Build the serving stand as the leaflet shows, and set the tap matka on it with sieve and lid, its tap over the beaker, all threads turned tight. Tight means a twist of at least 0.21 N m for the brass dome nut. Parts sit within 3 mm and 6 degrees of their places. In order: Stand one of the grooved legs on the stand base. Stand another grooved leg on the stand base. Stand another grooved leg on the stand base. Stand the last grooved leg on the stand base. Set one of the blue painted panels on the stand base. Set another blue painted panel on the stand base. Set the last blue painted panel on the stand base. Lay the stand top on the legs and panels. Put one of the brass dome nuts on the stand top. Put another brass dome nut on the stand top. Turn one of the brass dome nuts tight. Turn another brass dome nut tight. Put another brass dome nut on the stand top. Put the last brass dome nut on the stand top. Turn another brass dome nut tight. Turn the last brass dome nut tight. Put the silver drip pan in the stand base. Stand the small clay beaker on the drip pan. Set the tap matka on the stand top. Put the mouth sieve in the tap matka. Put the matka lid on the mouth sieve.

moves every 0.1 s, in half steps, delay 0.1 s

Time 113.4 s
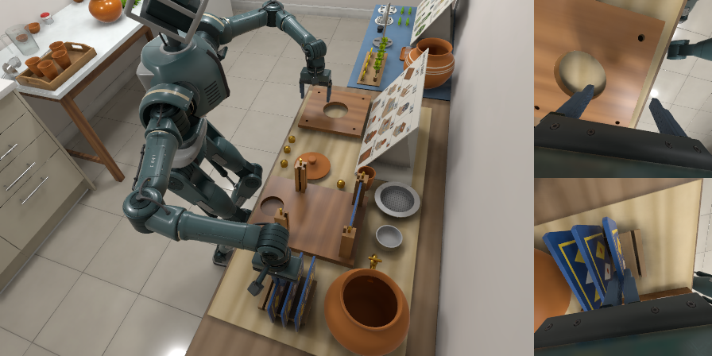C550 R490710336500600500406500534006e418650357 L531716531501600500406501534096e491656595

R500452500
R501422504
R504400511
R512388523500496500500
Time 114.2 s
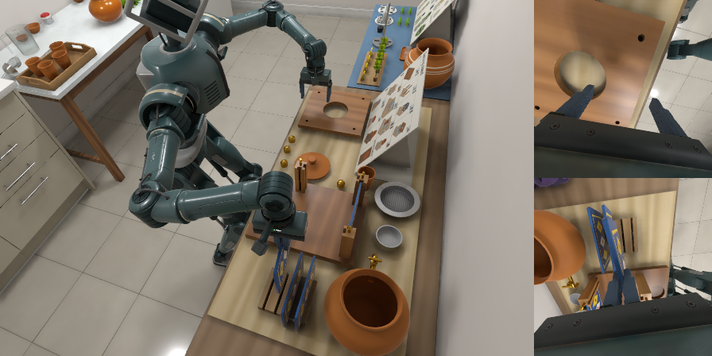C550 R496674346500600499402500518005e424645357 L531716531501600500406501534096e491656595

R552460600500436500500e551472512
R555472606500432500500e560476516
R556478609500430500500
R556480609502428500500
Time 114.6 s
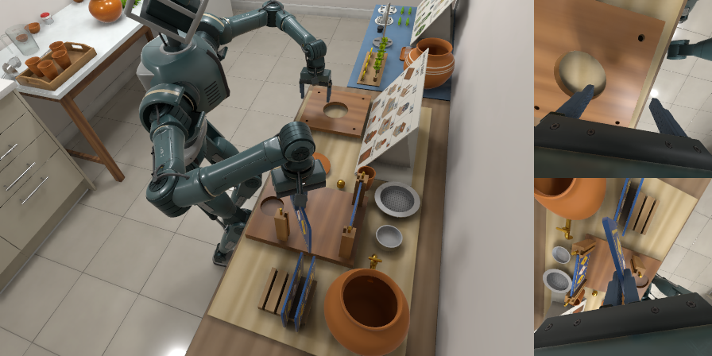C550 R507666368500600499405499470005e435639360 L531716531501600500406501534096e491656595

R554480608502428500500
R556480609500430500500e570464538
R556482609500434500500e571460544
R557484607500438500500e572468551
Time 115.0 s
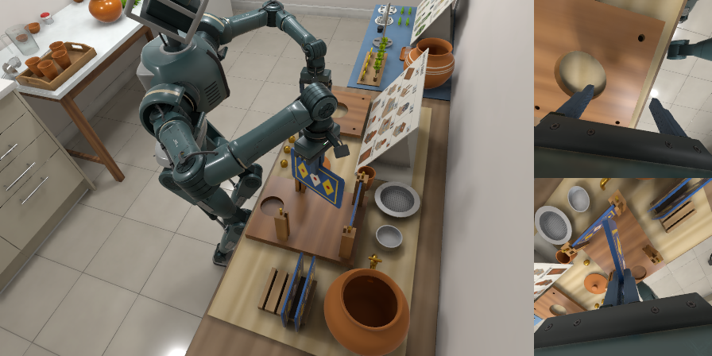C550 R519662392499600499433499426005e451633366 L531716531501600500406501534096e491656595

R555496604500444500500e563472553
R546520590500460500500e552480547
R534540568500478498500
R518550534502490498500
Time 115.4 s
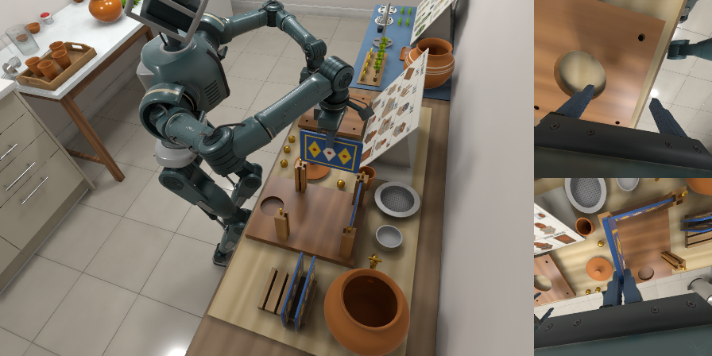C550 R530663413499600499464499407005e465626377 L531716531501600500406501534096e491656595

R506546509
R500528500
hold
hold
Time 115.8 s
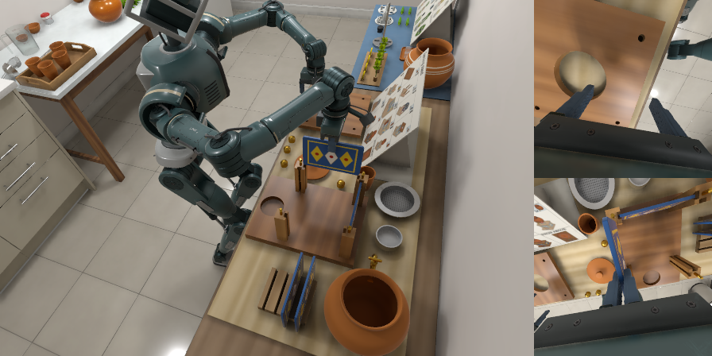C550 R531671416500600500466500406005e467630378 L531716531501600500406501534096e491656595

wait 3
R500500498
R502504498500500502500
R502514500
R500522502
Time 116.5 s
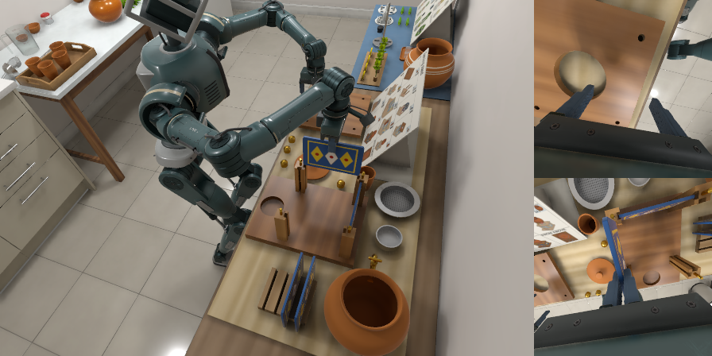C550 R531672415499600500466500406005e467630378 L531716531501600500406501534096e491656595

R498528500
R500536500
R500552500
R500564500
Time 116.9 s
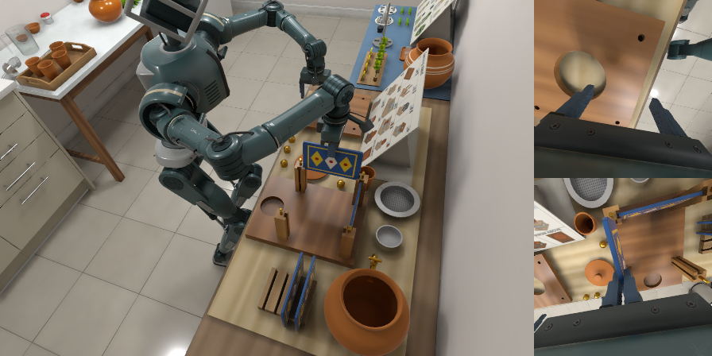C550 R531678415499600500466499406005e468633377 L531716531501600500406501534096e491656595

R500572500
R500574500
R500572500e499520496
R500568498
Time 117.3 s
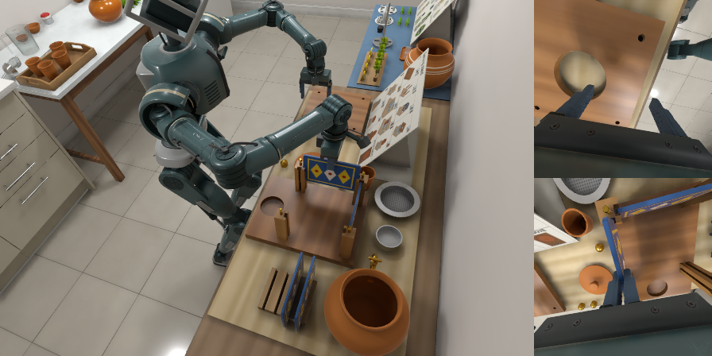C550 R531693415499600500466499406005e468639376 L531716531501600500406501534096e491656595

R500550500
R500534500
R500518500
hold
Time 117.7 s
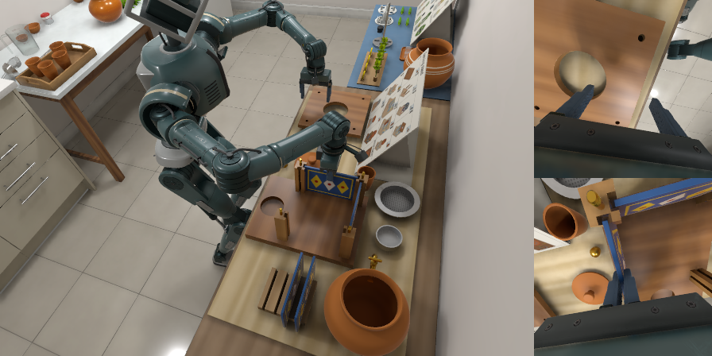C550 R531704415499600500466499406005e468642376 L531716531501600500406501534096e491656595

hold
R500500500
R500498500500500500514
hold
hold
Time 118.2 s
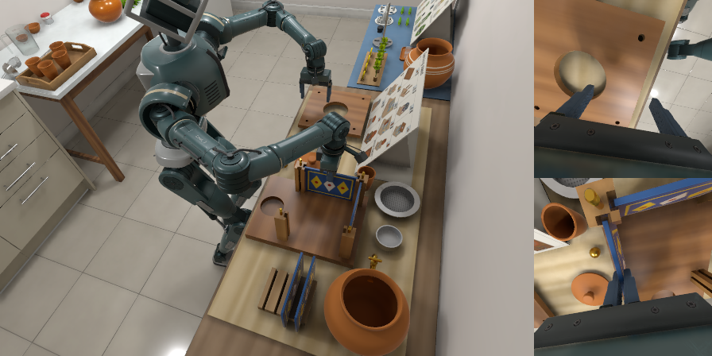C550 R531705415499600500466499406005e468643376 L531716531501600500406501534096e491656595

hold
R500496500
R500478500
R498454500500502500500
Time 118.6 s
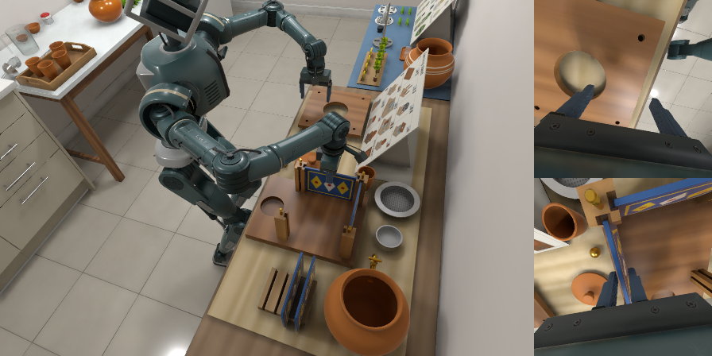C550 R531704415499600500466499406020e468642376 L531716531501600500406501534096e491656595

R491430496500510500500
R478420488500520500500
R450446464500532500500
R427480437500544500500
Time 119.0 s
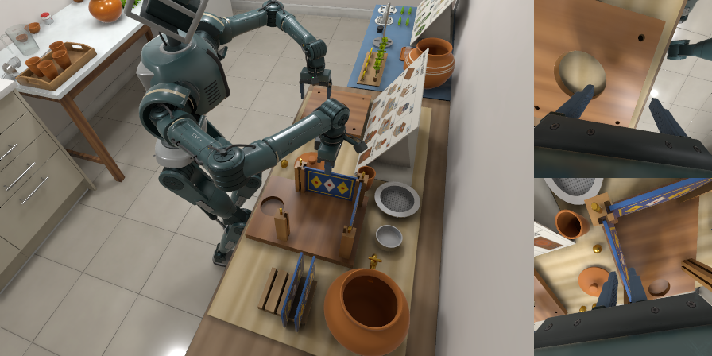C550 R528689413500600500456499410020e462637372 L531716531501600500406501534096e491656595

R425502416500552500500
R437510404500554500500
R447512398500558502500
R451512395500560502500
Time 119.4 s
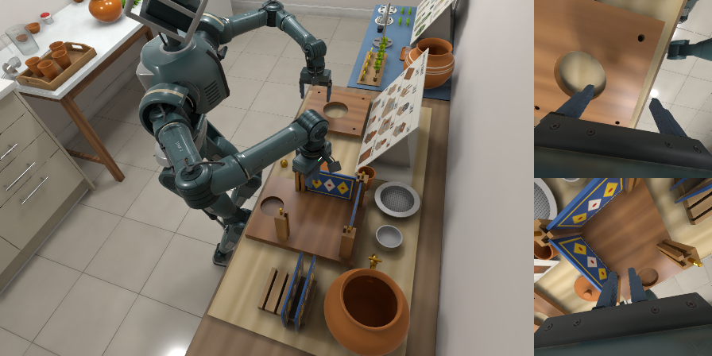C550 R514689398500600500429500429020e448640363 L531716531501600500406501534096e491656595

R454512393500562500500
R456512390500562500500
R460512390500560500500
R465514389498558500500
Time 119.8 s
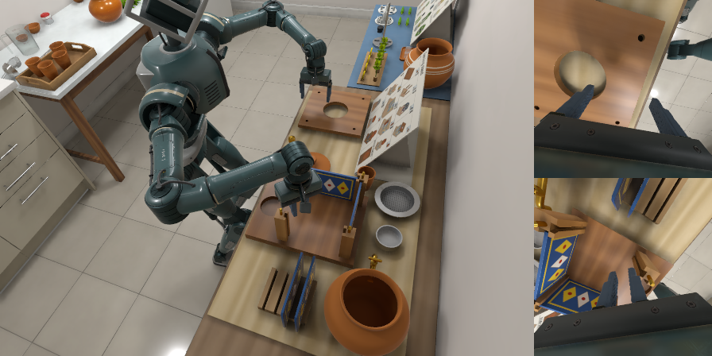C550 R504692374500600500405500468020e431644358 L531716531501600500406501534096e491656595

R471512388498558500500
R479510388500554500500
R488510394500546500500
R498510406498538500500e514492503
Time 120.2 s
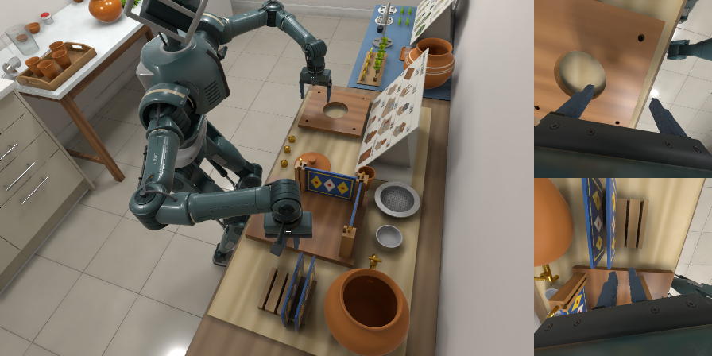C550 R498694350500600500401500511020e423647357 L531716531501600500406501534096e491656595

R506506428498528500500
R510502451498518500500
R507502477
R503500493500502500500
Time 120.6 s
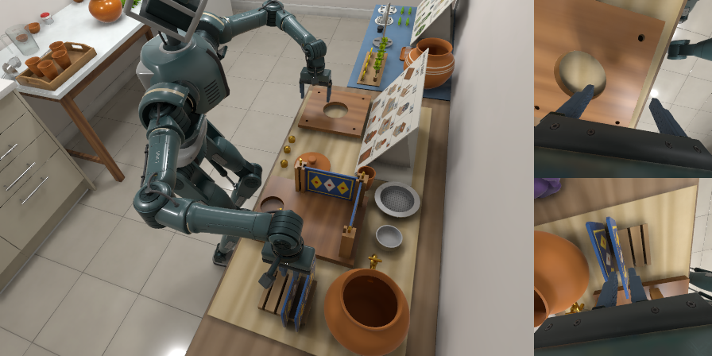C550 R498696334500600500406500533020e427645357 L531716531501600500406501534096e491655595

hold
hold
R502522502
R502544502
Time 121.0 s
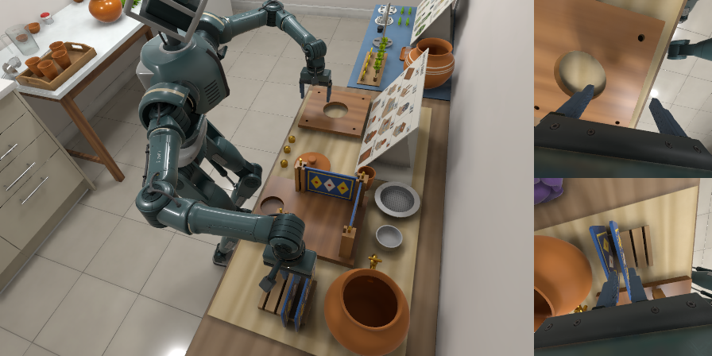C550 R498696333500600500406500534020e427645357 L531716531501600500406501534096e491656595

R500552500
R500548500
R500538500
R500530500
